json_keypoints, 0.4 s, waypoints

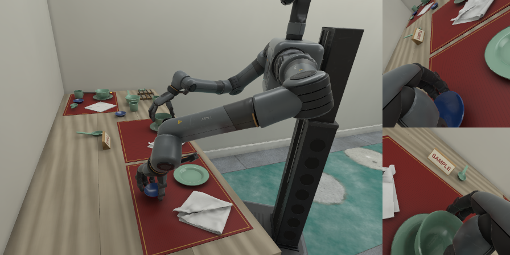R 604 -11 845, 0 -1 -100, 85 53 0, 89, tips 17 -11 122, 28 94 124, 6 94 125, -16 86 121. L 453 495 814, 0 0 -100, -75 66 0, 53, tips 17 -12 124, 27 -80 124, 6 -82 124, -15 -75 121. Base. Camera 230 1060 1319, 18 -89 -42, -97 -22 5
{"right": {"points": [603.7, -10.1, 964.7, 557.8, -39.7, 844.9, 649.8, 18.0, 844.6], "thumb": [16.6, -11.0, 122.3], "index": [27.9, 93.9, 124.3], "middle": [5.6, 94.4, 124.8], "ring": [-16.1, 86.4, 121.2]}, "left": {"points": [453.7, 495.1, 934.1, 426.1, 519.5, 814.3, 480.7, 471.2, 814.0], "thumb": [16.6, -11.8, 123.8], "index": [26.6, -80.5, 124.1], "middle": [5.6, -81.8, 124.3], "ring": [-15.1, -75.3, 121.4]}, "base": [0.0, 0.0, 0.000]}

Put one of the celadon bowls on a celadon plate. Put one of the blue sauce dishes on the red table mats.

{"right": {"points": [601.4, -9.0, 950.7, 555.0, -38.8, 830.8, 647.9, 20.1, 830.7], "thumb": [16.5, -12.6, 122.2], "index": [27.9, 95.0, 124.3], "middle": [5.6, 95.4, 124.8], "ring": [-16.1, 87.4, 121.2]}, "left": {"points": [452.3, 494.5, 920.1, 423.9, 519.4, 800.4, 479.0, 470.5, 799.9], "thumb": [16.5, -10.5, 123.8], "index": [26.6, -81.5, 124.1], "middle": [5.6, -82.9, 124.3], "ring": [-15.4, -75.6, 121.4]}, "base": [0.0, 0.0, -0.001]}
